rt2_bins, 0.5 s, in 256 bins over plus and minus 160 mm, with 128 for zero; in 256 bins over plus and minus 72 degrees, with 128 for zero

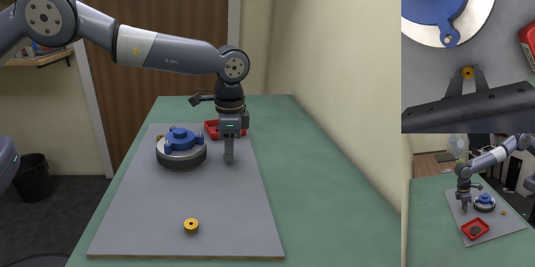R 714 -120 28, 1 0 -100, 37 93 0, 23. Camera 496 -613 365, 25 85 -46, 95 -30 -3

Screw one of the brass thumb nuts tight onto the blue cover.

0 128 128 157 128 128 175 228
